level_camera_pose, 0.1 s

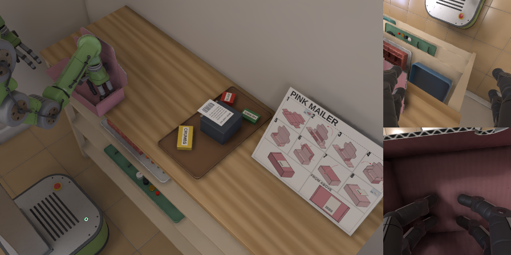R -368 1233 1108, 0 100 1, -70 0 72, 28, tips 19 -21 146, 18 23 146, -18 21 146, -18 -23 146. L -719 1223 1273, 32 93 -15, -84 36 42, 126, tips 18 74 147, 18 -74 147, -18 -74 147, -18 74 147. Base. Camera 2110, 0 80 60, 100 0 0
R408808527500600501430500572028t500500500i500500500m500500500r500500500 L320806568532593485416536542126t500500500i500500500m500500500r500500500 B500500500

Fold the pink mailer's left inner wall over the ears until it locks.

R408810526500600500430500572030i500502501m500499500r500501501 L321806568531594485416535542126i500500499m500499499r500499500
